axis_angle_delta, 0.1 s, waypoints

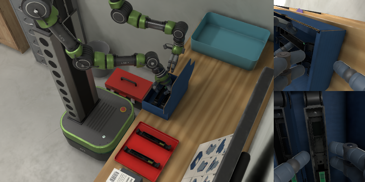R 529 32 59, -4 0 -100, -100 3 4, 26, tips 0 -22 146, 12 21 147, -12 22 147. L 518 178 89, 8 -70 -71, -8 70 -71, 39, tips 0 29 145, 12 -28 146, -12 -28 147. Base. Camera 1010 -932 1522, -33 49 -80, 86 50 -5

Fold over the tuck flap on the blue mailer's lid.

right position: 0.0 0.0 1.0; rotation: 0.11 -0.08 0.99 0.4; gripper: 2.7; thumb: 0.0 -0.1 0.0; index: 0.0 -0.1 0.0; middle: 0.0 0.1 0.0
left position: 0.0 0.0 0.1; rotation: 0.25 -0.96 0.16 0.3; gripper: 3.9; thumb: 0.0 0.0 0.0; index: 0.0 0.1 0.0; middle: 0.0 0.0 0.0
base: 0.0 0.0 0.0
